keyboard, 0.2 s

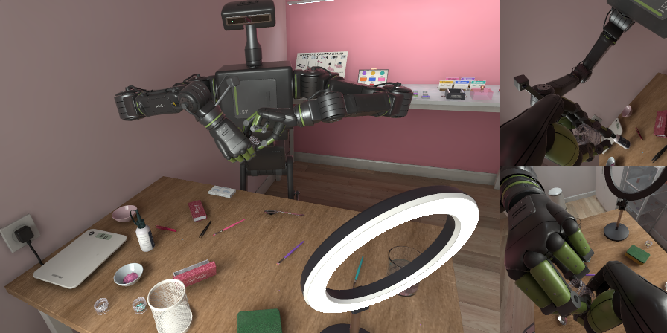R -24 345 765, 36 78 52, 47 34 -82, 1, tips 17 31 123, 18 47 123, 6 46 60, -10 43 56, -22 42 51. L -15 304 762, -65 75 -8, 71 57 -41, 21, tips 14 -28 124, 24 -64 125, 7 -64 125, -10 -43 56, -22 -42 51. Base. Camera 621, -4 45 89, 100 8 0

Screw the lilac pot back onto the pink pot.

R> x1 thumb -1 -3 2 index -1 3 3 L> f1 w1 k1 j2 x15 thumb 0 3 2 index 1 -2 1 middle 0 -1 1
